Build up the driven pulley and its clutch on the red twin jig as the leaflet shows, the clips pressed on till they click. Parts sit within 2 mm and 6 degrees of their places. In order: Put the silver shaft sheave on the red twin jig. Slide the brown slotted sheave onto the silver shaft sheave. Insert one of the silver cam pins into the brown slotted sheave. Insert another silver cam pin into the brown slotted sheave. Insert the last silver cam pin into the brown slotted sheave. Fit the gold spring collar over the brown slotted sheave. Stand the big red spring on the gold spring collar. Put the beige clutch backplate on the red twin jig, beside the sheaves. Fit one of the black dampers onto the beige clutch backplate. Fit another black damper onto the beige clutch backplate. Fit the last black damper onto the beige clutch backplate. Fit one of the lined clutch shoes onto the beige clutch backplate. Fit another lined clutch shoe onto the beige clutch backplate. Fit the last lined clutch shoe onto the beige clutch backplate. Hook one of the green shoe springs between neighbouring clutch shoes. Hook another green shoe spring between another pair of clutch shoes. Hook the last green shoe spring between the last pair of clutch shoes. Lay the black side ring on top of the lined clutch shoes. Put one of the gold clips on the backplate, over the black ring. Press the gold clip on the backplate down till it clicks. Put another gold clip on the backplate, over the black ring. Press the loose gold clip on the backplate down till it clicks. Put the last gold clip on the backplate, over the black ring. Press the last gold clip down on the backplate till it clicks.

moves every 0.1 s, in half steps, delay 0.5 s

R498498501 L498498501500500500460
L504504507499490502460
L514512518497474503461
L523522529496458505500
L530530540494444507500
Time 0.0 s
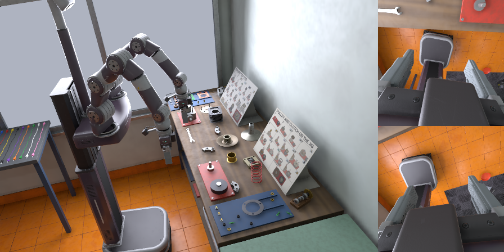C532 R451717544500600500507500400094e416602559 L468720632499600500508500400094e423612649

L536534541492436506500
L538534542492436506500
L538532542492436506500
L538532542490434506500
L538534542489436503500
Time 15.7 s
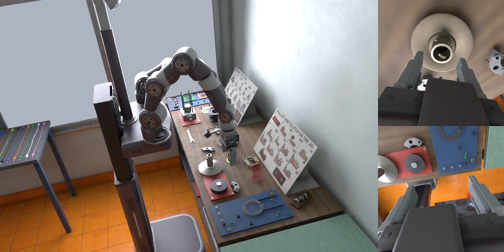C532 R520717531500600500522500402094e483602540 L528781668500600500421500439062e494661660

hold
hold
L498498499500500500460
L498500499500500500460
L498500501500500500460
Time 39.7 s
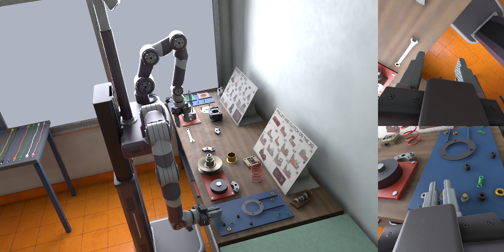C532 R505785516584531544546500411009e455699492 L461742653500600500426500432058e471615655

R501466502499500502500
R509458511498504514500
R519458520498508529500
R530464535498514545500
R534472549497520555500
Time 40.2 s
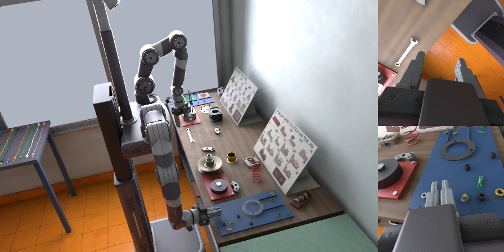C532 R505783516584532544546500411007e455697492 L461742652500600500426500432058e471615655

R529476558496524557500
R525478561497530555500
R520478564495534555500
R514478568496538553500
R511480574495542548500
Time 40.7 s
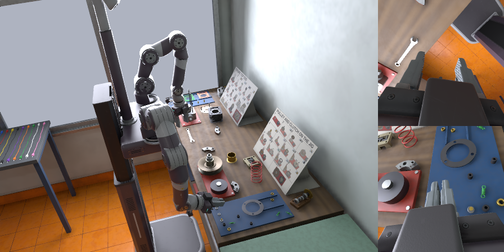C532 R512774525571562532531513406007e472673496 L461742652500600500426500432058e471615655

R508482577495544546500
R500484581497544547500
R497486584500546546500
R492490587500546544500
R490494589502546544500
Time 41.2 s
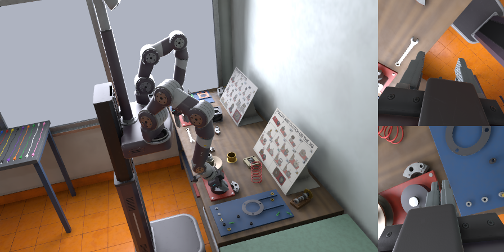C532 R516768543540591509489514402007e497649532 L462742653500600500426500432058e471615655

R488500586504544545500
R490502580502540544500
R494504579502536546500
R492508581503534549500
R489520570504524538500
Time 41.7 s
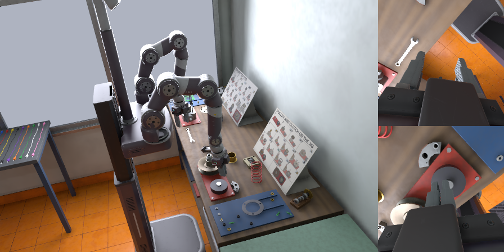C532 R514766565505600499449502414007e503639563 L461742653500600500426500432058e471615655

R484534550504510522500e527552530 Le498500499
R483538533
R484534518
R492522508
hold
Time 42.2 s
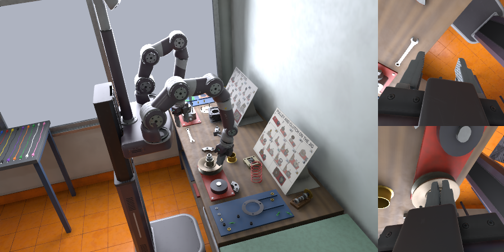C532 R510768587464593504429476434007e509649576 L462742653500600500426500432058e471615655

R501502498
hold
hold
hold
hold
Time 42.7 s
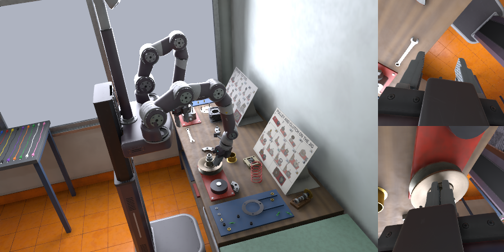C532 R506775592461592506429474435007e511656581 L461742653500600500426500432058e470615655

R499498498
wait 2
R499506498
R499512498
R498508501
R497502503
R495500505
R492498506
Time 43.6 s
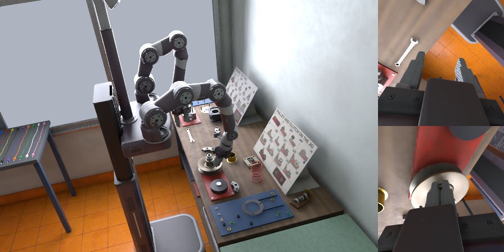C532 R507775592461592506429474434007e511656580 L462742653500600500426500432058e470615655

R490498507
R490498507
R493498504493498494500
R495496503487496488500
R495496503482494484500
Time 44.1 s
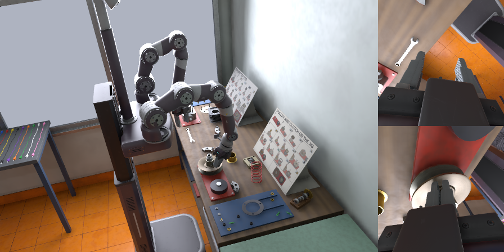C532 R506777593461592506429474434007e510657581 L462742653500600500426500432058e470615655

R495496503478492481500
R495496503482492483500
R497498503487494486500
R498500501491498493500
hold
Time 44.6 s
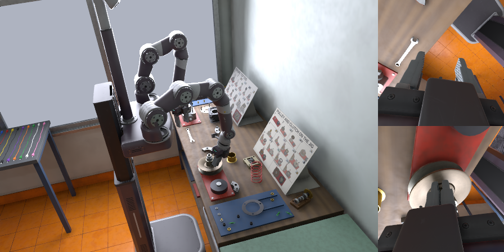C532 R505776594467594499429474435007e507655587 L462742653500600500426500432058e470615655

R498502499
hold
hold
hold
R500500500501500498508
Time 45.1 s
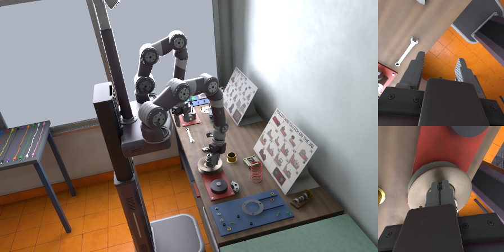C532 R504776595478596486429474435007e503653594 L461742653500600500426500432058e471615655

hold
R498500499
hold
R501498496
R506498493
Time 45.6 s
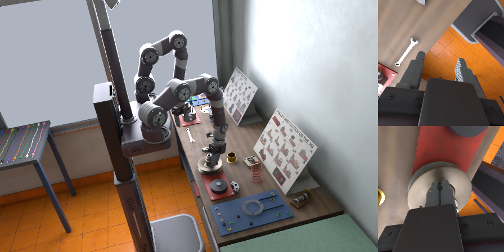C532 R504776595478596485429474435007e503653594 L461742653500600500426500432058e470615655

R501496490505500504500
R492494485510502507500
R487496488514504510500
R486498498511506511500
R488498505508504508500
